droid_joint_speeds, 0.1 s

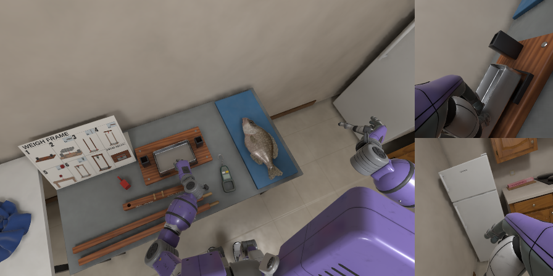R joints 64 95 -36 137 39 -95 149, 423 -445 1232, 79 -7 -62, -6 -100 3, 96, tips 15 -12 123, 21 106 124, 4 106 125, -13 107 122. L joints 32 29 -47 85 -25 -55 52, 517 220 777, 27 40 -88, -96 10 -26, 0, tips 21 -55 117, 20 -64 127, 3 -61 128, -10 -40 66. Torso joints 504. Base. Camera 164 180 1946, 39 -11 -92, -21 -98 3

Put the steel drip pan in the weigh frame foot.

[0.00, 0.02, 0.00, 0.02, 0.01, 0.01, 0.01, 0.00, 0.000, 0.000, 0.000, 0.000, 0.000, 0.000, 0.000, 0.000, 0.000, 0.000, 0.000, 0.000, -0.17, -0.07, 0.01, -0.16, -0.64, 0.20, 0.49, 1.00, 0.000, 0.000, 0.000, 0.000, 0.000, 0.000, 0.000, 0.000, 0.000, 0.000, 0.000, 0.000, 0.000, 0.000, 0.000, 0.00]
